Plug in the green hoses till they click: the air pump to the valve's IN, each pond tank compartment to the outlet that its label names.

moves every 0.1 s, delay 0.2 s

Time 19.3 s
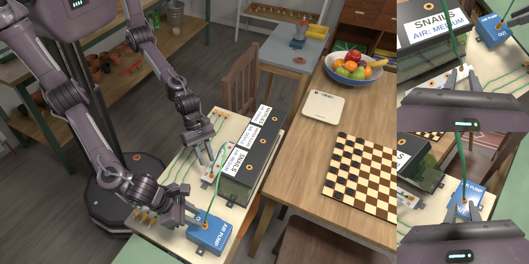C547 R496685337558582502505499400027e404622398 L505687392528582450413500452028e440626494

R467505508498491515500 L490500534516506508500
R467510508498488514495 L494508540515508508495
R468513507497487514500 L501513544514511507500
R472514505496486513500 L508515546514513505500
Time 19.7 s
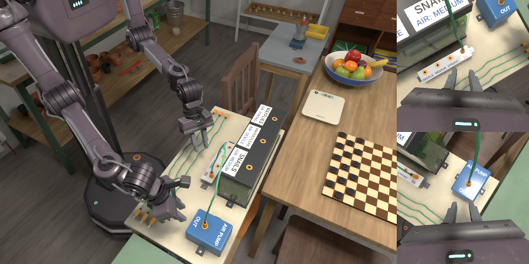C547 R483685340536593506517500401027e400624397 L500685405514594470409501458028e440627496

R477514504496486512500 L514514547513514504500
R480512503496486512500 L519511547512514504500
R484509503495487513500 L522509545512514503500
R487507502493487513500 L523507543512514502500
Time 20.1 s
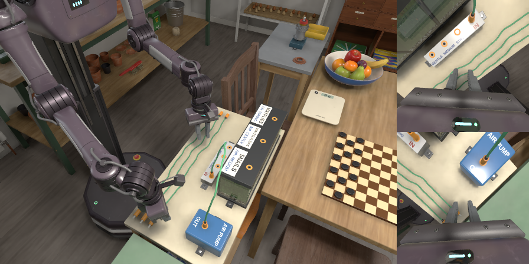C547 R473690342518598506535499406022e396624394 L504691422504599487403500474023e442627497

R488506502492487512500 L524505542513514501500
R490505502492488512500 L523503540513514500500
R491504502492488512500 L522502537513514500500
R492503502491489511500 L521502534514513499500
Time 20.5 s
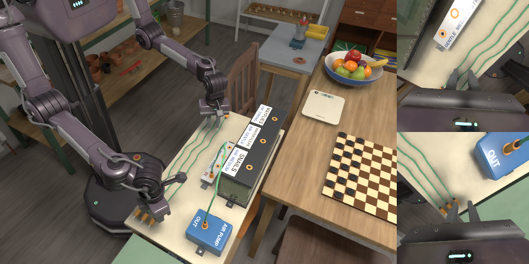C547 R466695342496600497556500417022e393623386 L516695443500600508400500499023e453625500

R493503503490489511500 L520502532515512498500
R493504503489489511500 L517502529514512498500
R494503502489489511500 L514503526514512497500
R494503502489489510500 L511503523514512496500
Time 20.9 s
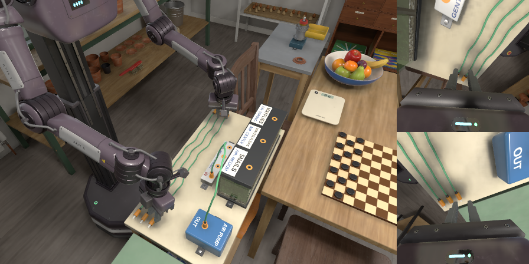C547 R463697343481597483568500426022e393621381 L524696456505596526401500516023e461622504

R495503502488489509500 L508504520514512495500
R495503503488490509500 L505505516514511495500
R495502502489491508500 L501506512512510495500
R496502502491492506500 L499505509510508496500
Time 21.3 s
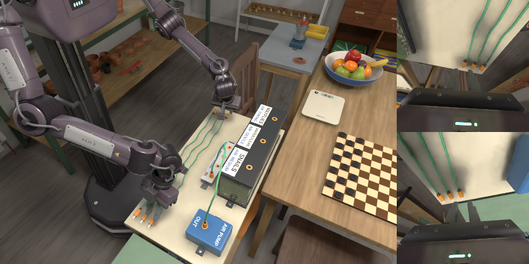C547 R461699344470587460580500440022e396618375 L530698467518587546407500537023e471617508

R496502501493493504500 L498504506508506496500
R498501500494495503500 L497503503506505497500
hold
hold
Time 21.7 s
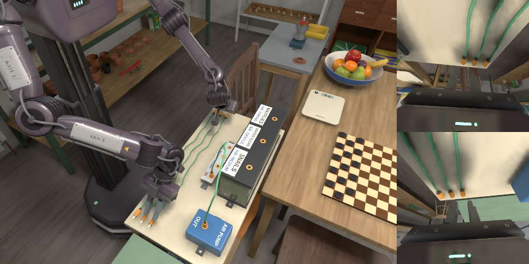C547 R460700344469578445587500450022e398616373 L530700470530578556412500547023e474616507

hold
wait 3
L498499500
hold
hold
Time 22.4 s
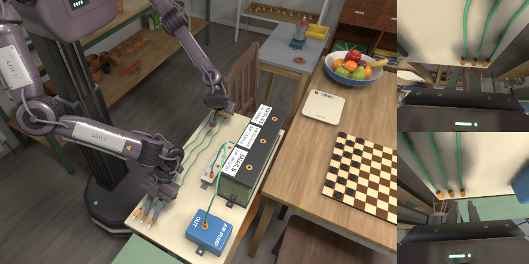C547 R460700344468576444587500451022e398616373 L530701470531577556412500548023e474616507

R499501501 L499500501
R499506500500499500500 L499505500500501499500
R499511500 L499511499
R499514500 L499513499
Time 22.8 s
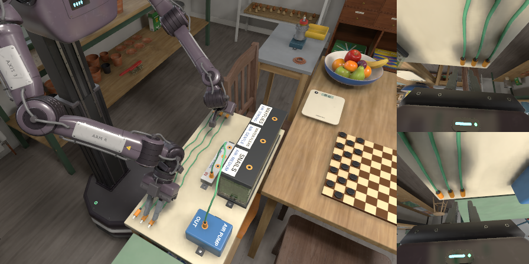C547 R460701344468576444587500451022e399616373 L530701470531577556412500548023e474615507

R499513501 L499512499
R500509501 L499509500
R499506500 L499506501
L499503501
